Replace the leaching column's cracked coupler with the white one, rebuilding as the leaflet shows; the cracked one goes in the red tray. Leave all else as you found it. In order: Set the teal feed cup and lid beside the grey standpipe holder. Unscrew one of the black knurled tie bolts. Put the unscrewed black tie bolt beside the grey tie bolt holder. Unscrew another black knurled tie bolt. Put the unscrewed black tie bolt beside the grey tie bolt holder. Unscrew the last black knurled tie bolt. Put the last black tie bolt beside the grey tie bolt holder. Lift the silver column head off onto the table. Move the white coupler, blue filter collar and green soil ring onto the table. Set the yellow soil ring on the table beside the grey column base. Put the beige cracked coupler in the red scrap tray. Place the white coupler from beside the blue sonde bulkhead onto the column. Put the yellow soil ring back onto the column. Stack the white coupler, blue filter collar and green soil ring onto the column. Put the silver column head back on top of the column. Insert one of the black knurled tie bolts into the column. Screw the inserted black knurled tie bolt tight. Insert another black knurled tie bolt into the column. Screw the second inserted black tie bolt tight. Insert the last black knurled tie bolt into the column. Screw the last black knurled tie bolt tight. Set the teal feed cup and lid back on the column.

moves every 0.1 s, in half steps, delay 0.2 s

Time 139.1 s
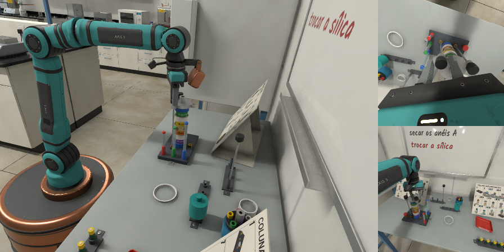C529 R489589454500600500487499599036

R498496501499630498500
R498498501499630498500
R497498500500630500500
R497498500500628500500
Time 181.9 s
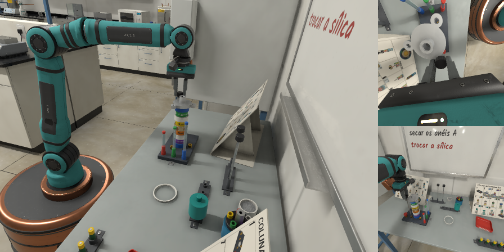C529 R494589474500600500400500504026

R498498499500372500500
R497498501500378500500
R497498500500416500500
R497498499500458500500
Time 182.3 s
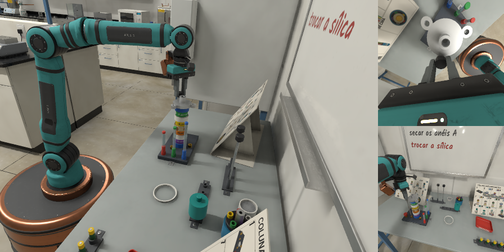C529 R494589474500600500429500430026

hold
hold
hold
R498498501500500500510
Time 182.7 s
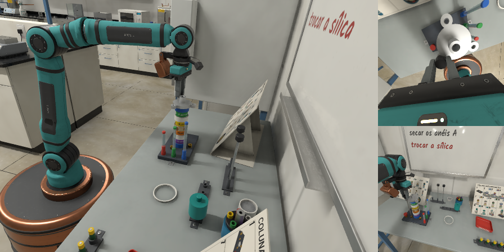C529 R494589474500600500459500409026

R498498501500510500500
R498498501500546500500
R497496499500588500500
R497496499500618500500
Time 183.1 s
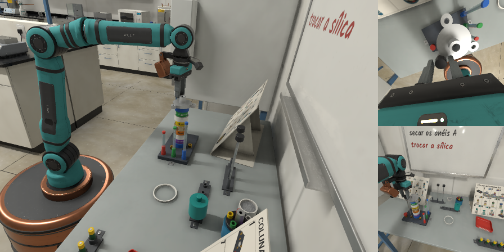C529 R494589474500600500458500409036

R497498500500628500500
R499498502501630498500
R498498499501630498500
R498496499501630498500
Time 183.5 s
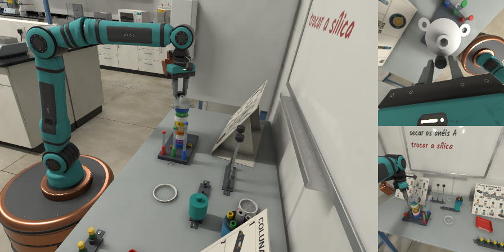C529 R494588474499600500413499451036

R498498500500630500500
R498498500500628500500
R498498501500628500500
R497498499500628500500
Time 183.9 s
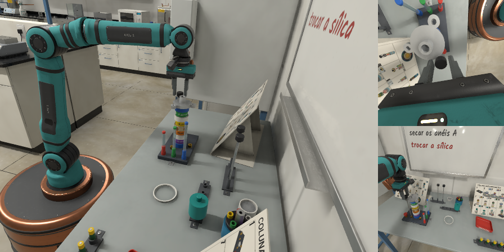C529 R494588474500600500405500530036

R497498500500630500500
R497498500500630500500
R497498501498630499500
R498496501498628499500
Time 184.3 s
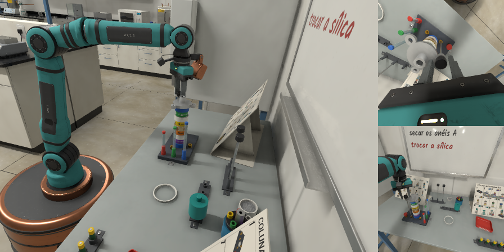C529 R494589474500600500455500589036

R498496500500628500500
R498498500500630500500
R498498501500630500500
R498498501500630500500
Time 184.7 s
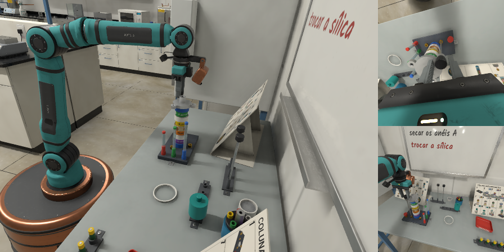C529 R494588474500600500534500594036

R497498500499628499500
R498498499500628500500
R497498501500628500500
R498496500500630500500
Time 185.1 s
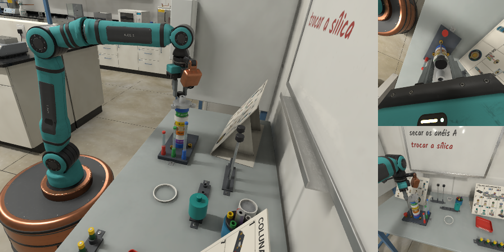C529 R494589474500600500591500540036

R498498500500630500500
R498498500500630500500
R498498501500628500500
R498498501501628502500
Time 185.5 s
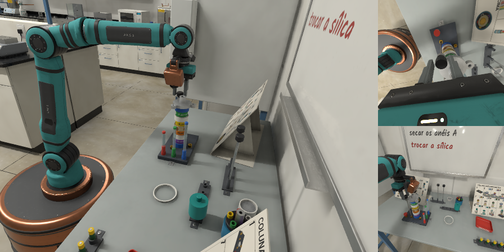C529 R494588474501600500592500462036

R497496500501622501500
R498498499500586500500
R498498499500542500500
hold
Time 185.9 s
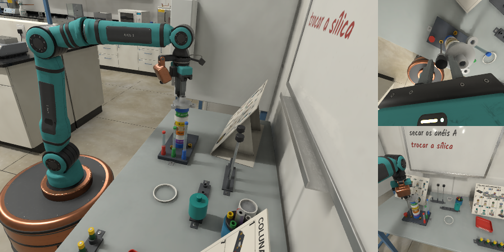C529 R494589474500600500538500407036

hold
hold
R498496500500498500482
R498496500500490500500
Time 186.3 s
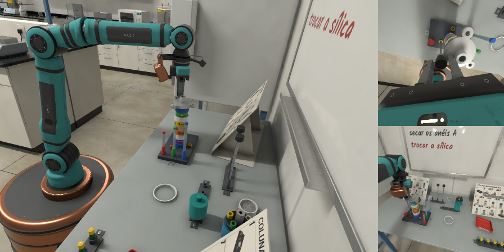C529 R494589474500600500520500402036

R498498500500456500500
R498498502500418500500
R498498501500392500500
R497498501500382500500
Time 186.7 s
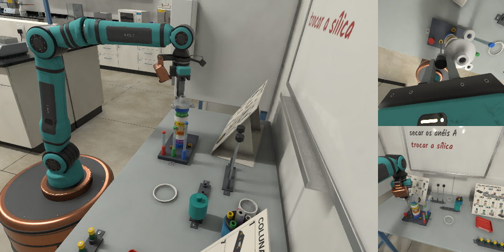C529 R494589474500600500534500406026

R497498500500380500500
R497498500500380500500
R498498501500380500500
R498498501500380500500
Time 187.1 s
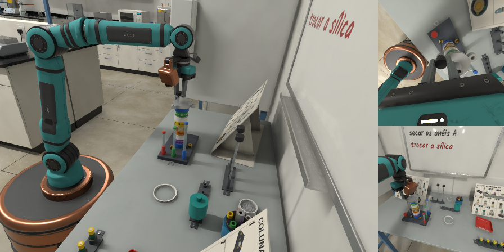C529 R494589474500600500588500453026

R496498501500380500500
R498498500500380500500
R498498502500380500500
R497498501500380500500
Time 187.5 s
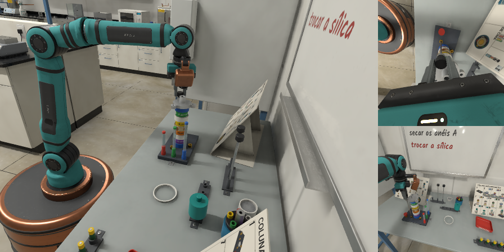C529 R494588474500600500597500525026

R497498501500382500500
R497498500500382500500
R496498501500380500500
R496498502500380500500
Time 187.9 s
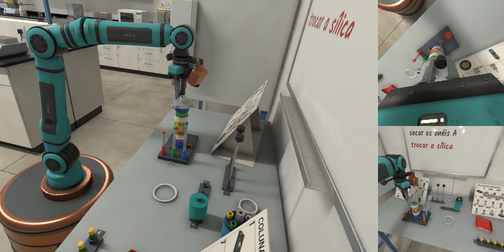C529 R494588474500600500554500584026

R498498501500380500500
R498498500500388500500
R498498500502422500500
R498498499502462501500
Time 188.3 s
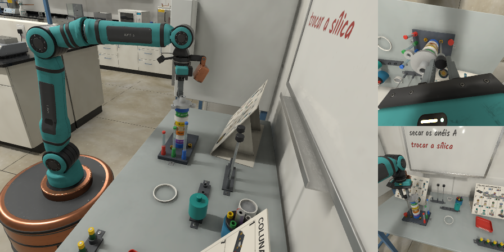C529 R494588474500600499482501598026

hold
hold
R497498501
hold
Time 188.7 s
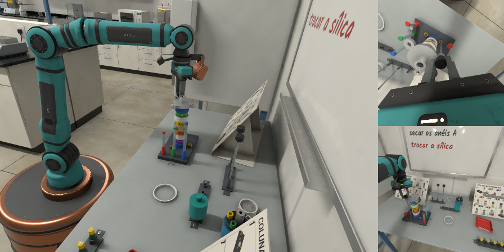C529 R494588474500600500458500591026

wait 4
R497498501500500500511
hold
hold
hold
R497498501501516489500
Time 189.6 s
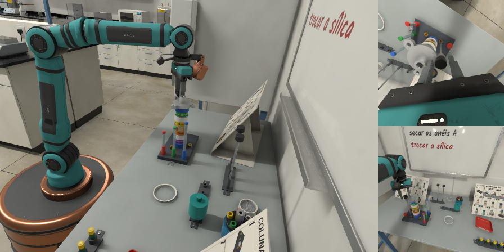C529 R494588474500600500458500591037

R497498501504546473500
R496496500507572459500
R496494501508584452500
R496496499506570460500
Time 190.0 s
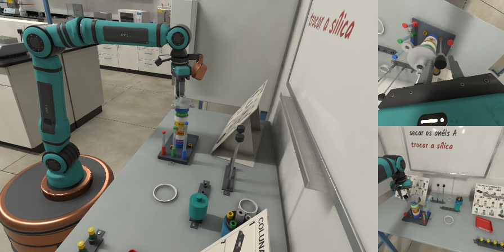C529 R494589474509600501473502596037

R498496500504540476500
hold
hold
hold
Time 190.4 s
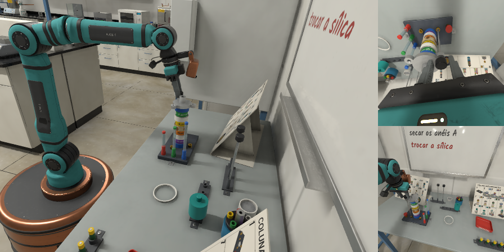C529 R494588474529596497511500599037

R496498500
hold
hold
R498496500500500500482
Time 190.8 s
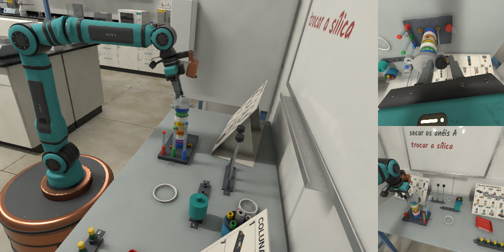C529 R494588474529596497511500599037

hold
hold
R498498500
R498498500500494500492
R498496500500480500500
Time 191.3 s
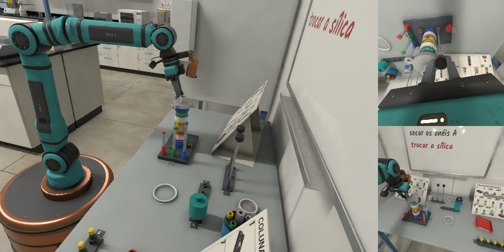C529 R494588474529596497511500599026

R498494500500468500500
R498492500500462498500
R498494500500468498500
hold
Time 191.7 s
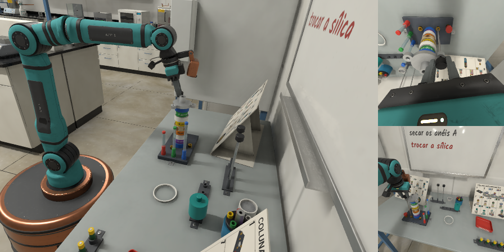C529 R494588474529596500498500600026

R498496500500492500500
hold
hold
hold
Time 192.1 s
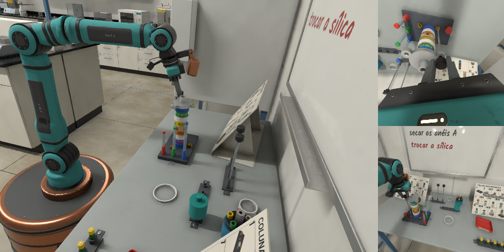C529 R494588474530595504486500599026

hold
R498470500
R498442500
R496416499
R496408501
R498402502
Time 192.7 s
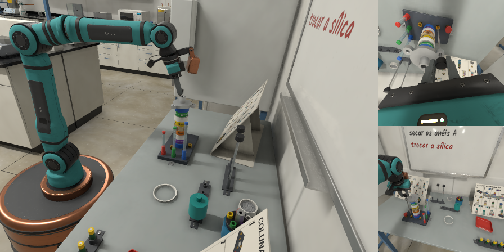C529 R494583474530595504486500599026

R498402500
R498402500
R498404500
R498404500
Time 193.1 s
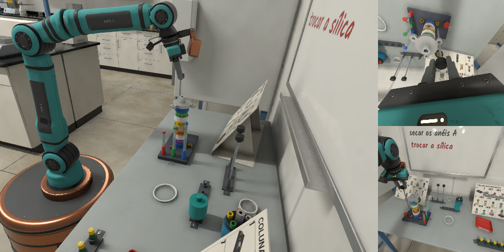C529 R494567474530595504486500599026

R498402500
R496402499
R500404500
R509410491500502500500
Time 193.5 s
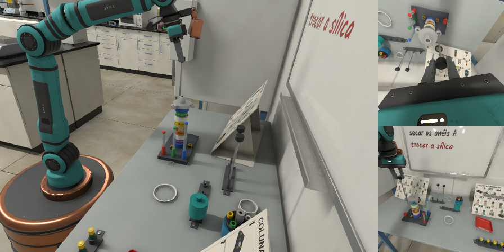C529 R494549474530595504486500599026

R527420480500506500500
R556448457500512500500
R580478438500518500500
R596508426500522502500
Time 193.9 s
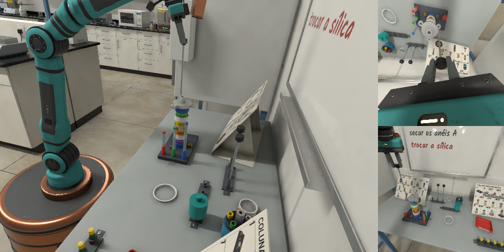C529 R496533472530595504487500599026

R598526421500522502500
R595544426500520500500
R588558430500518498500
R581574436500518498500
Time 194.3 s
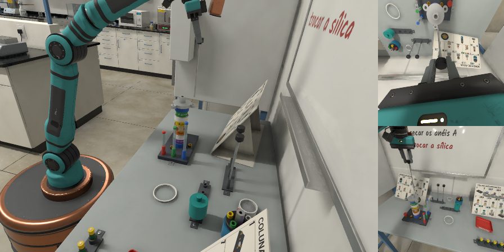C529 R512532460529596500499500600026

R575582442500516498500
R572588444498516500500
R571590446498516500500
R572592446500516500500
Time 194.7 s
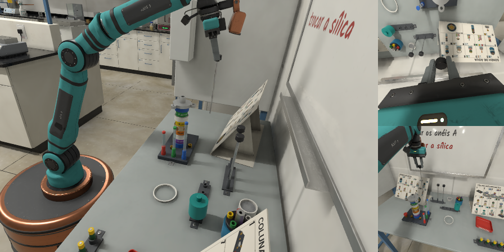C529 R527545448529596498511499599026

R571592446500516498500
R569592445500516498500
R563588450500514498500
R547578462500510498500
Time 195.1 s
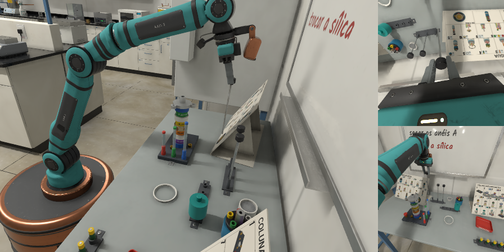C529 R540562438528596495520499598026

R527564478499506498500
R510538491
hold
hold
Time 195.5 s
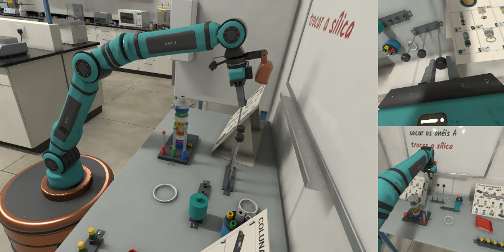C529 R550577431528596493527499596026

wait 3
R499496502
R501496502
hold
R499496502
hold
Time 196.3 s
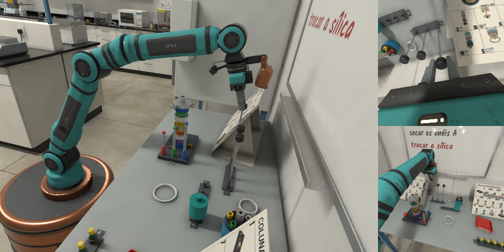C529 R551579431529595492528499596026

hold
R498498501
R496504499
R496508499
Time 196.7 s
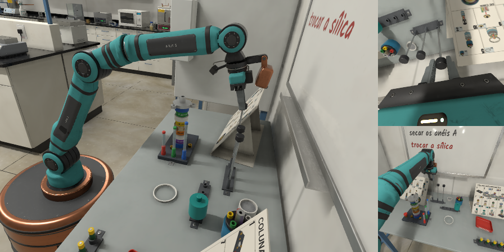C529 R551579431529595492528499596026

R496510499
R496510501
R498512501
R498510501
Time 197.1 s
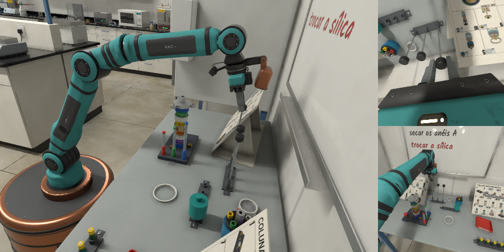C529 R550580430529595492528499596026

R498510501
R496512501
R496512501
R499510502
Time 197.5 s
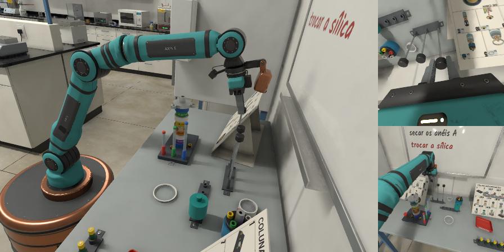C529 R550583430529595492528499596026

R499510502
R499510502
R498512501
R496510501
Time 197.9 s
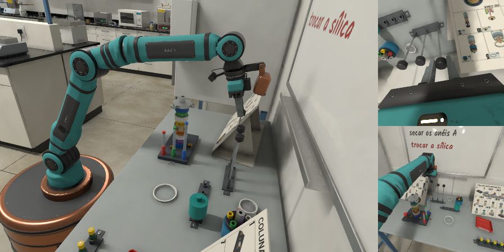C529 R550586430529595492528499596026

R498510501
R498508501
R498510501
R498512501
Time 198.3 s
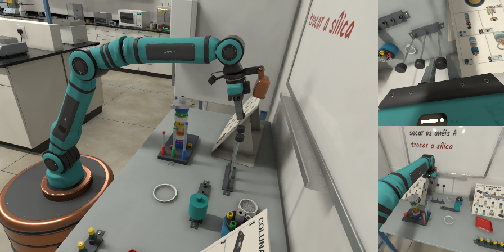C529 R550588430529595492528499596026

R497510503
R497510503
R499510502
R498510501
